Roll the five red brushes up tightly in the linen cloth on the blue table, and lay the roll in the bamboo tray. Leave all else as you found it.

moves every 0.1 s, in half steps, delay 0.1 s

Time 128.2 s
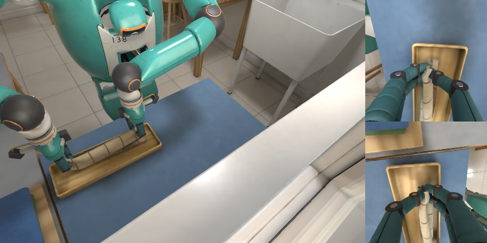C551 R421638322497600504445495584000t500492646i512504647m488504648e356550335 L468639352498600504554504416000t500509645i512497647m488496646e521571403

R512512484493500496500 L512512484493500496500t500490496
R511512481491500495500 L512512484493500496500
R510510483491500495500 L512510484491500495500i500510495
R509506484491500495500 L509506484492500493500t500490495m500506497
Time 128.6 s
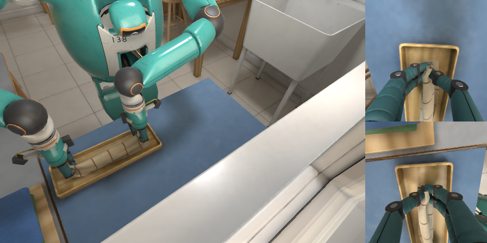C551 R424641318501600498445502584000t500492646i512504647m488504648e357552334 L470641348501600499554499416000t500509645i512497647m488496646e520571402

R511504485492500493500 L509504484492500493500t500489495
R511502485492500493500 L511502485491500495500i500511495
R508502486491500495500 L510502487491500495500m500507497
R505502491 L505502491
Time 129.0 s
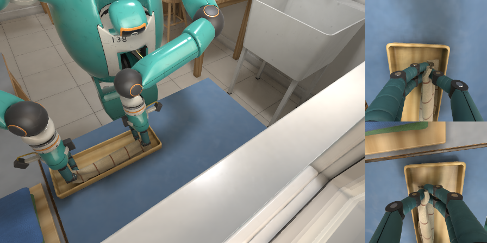C551 R426642314505600493446509583000t500492646i512504647m488504648e357553334 L473642344505600493554491417000t500509645i512497647m488496646e520571402

L502500497498500499500
Lt500488495
Lt500488494
Li500512494
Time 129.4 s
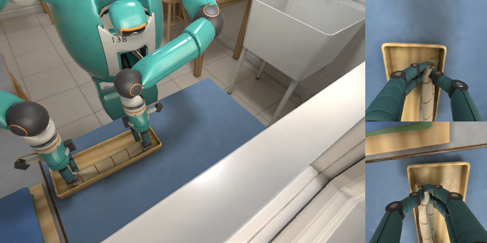C551 R426642314505599491446510583000t500492646i512504647m488504648e357554334 L473642343506599491554489417000t500509645i512497647m488496646e520570402

Lm500508496
Lt500487494
hold
hold
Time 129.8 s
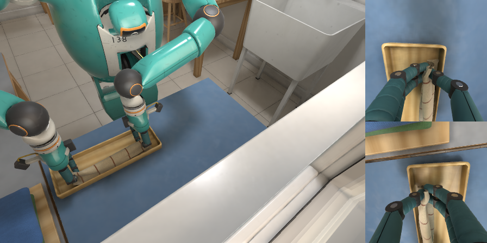C551 R426642314505599491446510583000t500492646i512504647m488504648e357554334 L473642343506599491554489417000t500509645i512497647m488496646e520570402

hold
hold
hold
hold
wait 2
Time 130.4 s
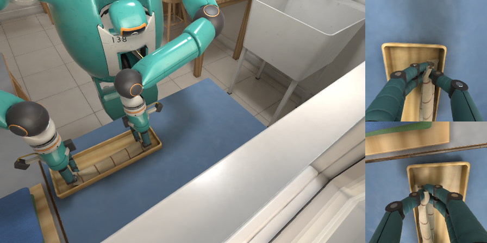C551 R426642314505599491446510583000t500492646i512504647m488504648e357554334 L473642343506599491554489417000t500509645i512497647m488496646e520570402

hold
hold
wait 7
R495498509502500501500 L494500510503500502500
R487496518505500503500 L487498518505500503500
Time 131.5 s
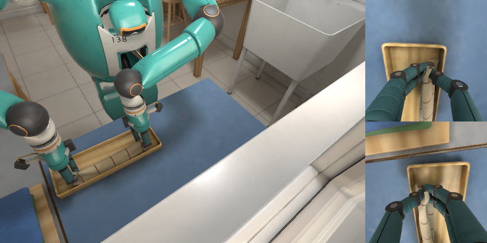C551 R426642314505599491446510583000t500492646i512504647m488504648e357554334 L473642343506599491554489417000t500509645i512497647m488496646e520570402

R486494522509500505500 L486494522507500504500
R486494522509500505500 L486492522509500505500
R487490520509500505500 L488490521509500508500
R486488522509500508500e500484500 L488488521509500508500
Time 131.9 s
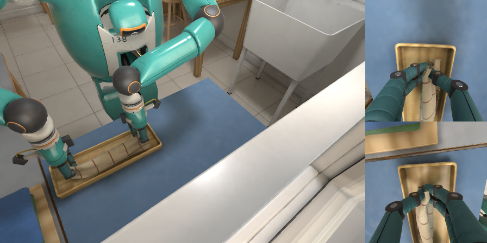C551 R424641318503600496445505584000t500492646i512504647m488504648e355552335 L470641348503600496554495416000t500509645i512497647m488496646e520571402

R488488521508500507500 L488488521509500505500
R487490520509500505500 L486490522509500505500
R484496521507500504500 L486496522507500504500
R487496520505500503500 L487498520505500503500
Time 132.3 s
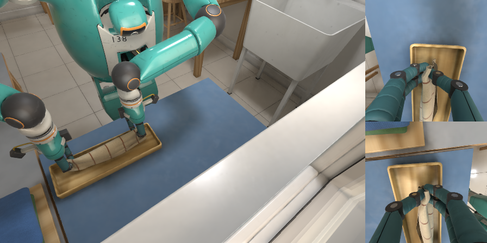C551 R421639323498600502445497584000t500492646i512504647m488504648e355550335 L467639353499600503554503416000t500509645i512497647m488496646e521571403

R488498521505500503500 L488498521503500502500
R488500521505500503500 L488498521505500503500
R487500520 L487500520505498503500
R487498518503500502500 L485498519
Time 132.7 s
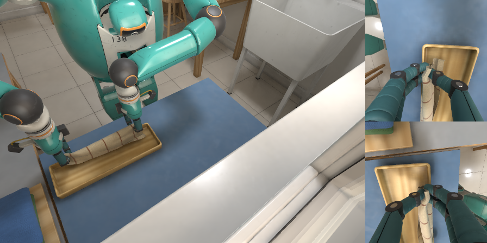C551 R418638327496600506445493584000t500492646i512504647m488504648e353549336 L464638357497600506554507416000t500509645i512497647m488496646e522571403

R489492515503500502500 L488492516503500502500
R490484513503500502500 L493484512
R494470510 L495470509
R495460509 L495460509
